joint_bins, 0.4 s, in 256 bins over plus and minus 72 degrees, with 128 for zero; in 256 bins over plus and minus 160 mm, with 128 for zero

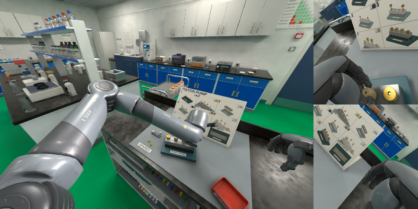R joints 51 103 -43 116 -95 59 -143, 515 -282 224, 0 0 -100, 100 0 0, 57, tips 17 10 124, 27 83 125, 6 84 125, -16 84 121. L joints 94 48 -97 113 66 -84 126, 565 53 118, -7 -7 -100, -80 -60 9, 15, tips 16 -29 123, 25 -61 124, 6 -61 124, -14 -42 57. Torso joints 607. Base. Camera 133 35 585, 78 34 -52, 40 -92 0

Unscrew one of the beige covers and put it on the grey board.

128 128 128 128 128 128 128 152 128 128 128 128 128 128 128 128 128 128 128 128 128 126 129 127 130 125 131 62 128 133 128 128 124 128 128 124 128 128 128 128 128 128 128 128
